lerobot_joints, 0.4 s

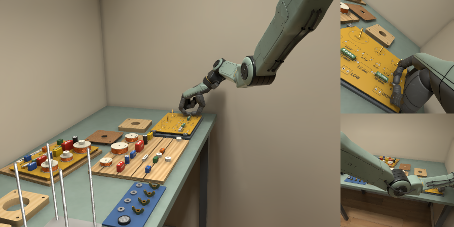R joints 54 39 48 37 -70 -69, 578 -473 23, 6 0 -100, 99 12 6, 0, tips 24 45 128, 31 63 130, 8 54 76, -13 52 67. Torso joints 670. Camera 57 906 503, 39 -87 -30, -91 -41 -1
{"j1.pos": 54.3, "j2.pos": 39.4, "j3.pos": 48.4, "j4.pos": 37.2, "j5.pos": -69.9, "j6.pos": -69.0, "grip.pos": 0, "thumb_x.pos": 23.8, "thumb_y.pos": 45.2, "thumb_z.pos": 128.0, "index_x.pos": 31.4, "index_y.pos": 63.3, "index_z.pos": 130.4, "middle_x.pos": 8.0, "middle_y.pos": 54.3, "middle_z.pos": 76.1, "ring_x.pos": -13.4, "ring_y.pos": 51.6, "ring_z.pos": 67.4, "t1.pos": 669.8}

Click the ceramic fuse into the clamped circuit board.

{"j1.pos": 54.3, "j2.pos": 39.6, "j3.pos": 45.9, "j4.pos": 37.4, "j5.pos": -68.9, "j6.pos": -70.5, "grip.pos": 0, "thumb_x.pos": 23.4, "thumb_y.pos": 56.6, "thumb_z.pos": 123.4, "index_x.pos": 27.4, "index_y.pos": 54.3, "index_z.pos": 125.4, "middle_x.pos": 8.0, "middle_y.pos": 54.4, "middle_z.pos": 76.1, "ring_x.pos": -13.4, "ring_y.pos": 51.6, "ring_z.pos": 67.4, "t1.pos": 668.9}
